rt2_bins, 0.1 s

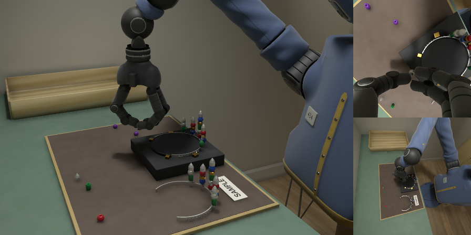R 665 -30 881, 1 0 -100, -90 43 -1, 1, tips 0 -13 158, 15 14 160, -15 7 158. Base. Camera 767 856 1262, -20 -91 -37, -98 22 0

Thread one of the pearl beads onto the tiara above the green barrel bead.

0 111 135 131 128 128 128 255 128 128 128 128 128 128 128 128 128 128 128 128
